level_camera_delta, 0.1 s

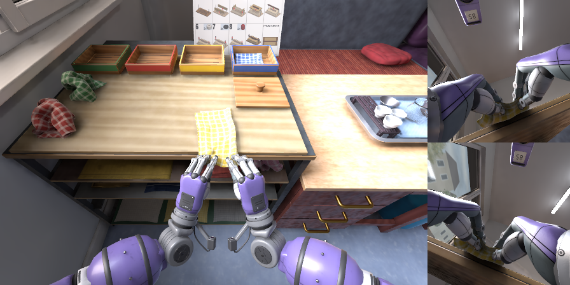R 47 412 277, -37 6 93, 0 -100 6, 0, tips 15 37 125, 21 50 126, 4 52 128, -12 47 121. L -5 412 279, 38 5 92, 0 100 -5, 0, tips 16 -43 126, 22 -55 127, 3 -49 127, -13 -47 122. Base. Head 0 50. Camera 435, 0 77 64, 100 0 0

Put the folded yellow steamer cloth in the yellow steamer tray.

R501481507490498501500t506545473i496473485m501483489r500500500 L499482506489502500500t505454473i496531484m502515491r500499500 E500500
